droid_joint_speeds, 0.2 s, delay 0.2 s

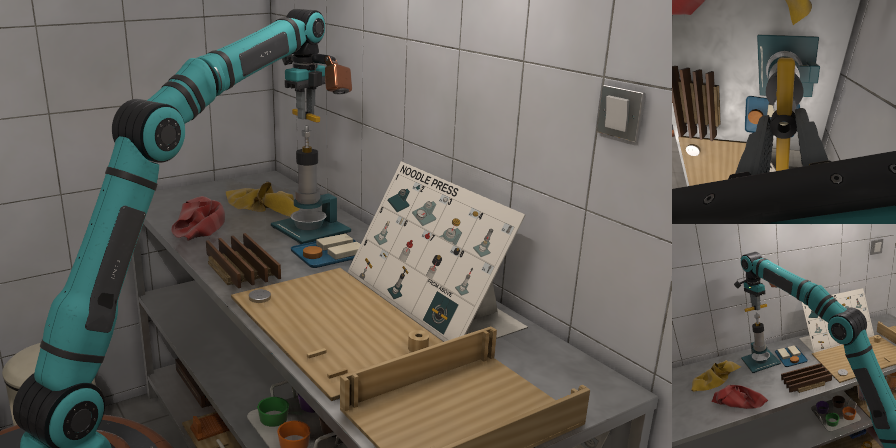R joints -34 25 52 0 102 94, 743 458 335, 0 0 -100, 87 50 0, 24. Camera 171 -1348 767, 32 87 -37, 94 -34 0

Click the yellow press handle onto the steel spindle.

[0.00, -0.04, 0.19, -0.02, -0.16, -0.02, 1.00]
